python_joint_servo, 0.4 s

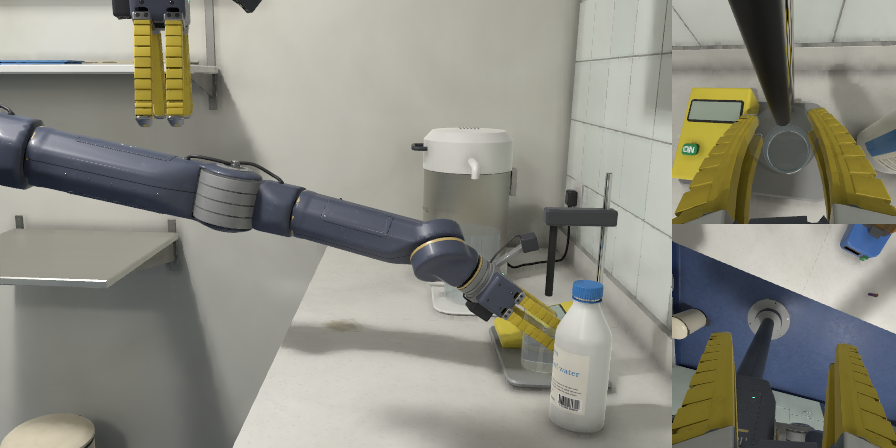R joints 123 33 -86 113 -98 123 -142, 429 -124 421, 0 0 -100, 5 -100 0, 110. L joints 78 -1 -89 22 -140 35 -145, 987 81 73, 82 -4 -57, -5 -100 0, 59. Camera 540 -857 468, 10 97 -22, 100 -10 0
right.servo_j([2.151, 0.583, -1.502, 1.972, -1.706, 2.139, -2.481])
right.gripper.move(0.110)
left.servo_j([1.354, -0.022, -1.562, 0.382, -2.438, 0.614, -2.533])
left.gripper.move(0.059)

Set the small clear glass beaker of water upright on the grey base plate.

left.servo_j([1.353, -0.025, -1.561, 0.375, -2.436, 0.610, -2.535])
left.gripper.move(0.081)
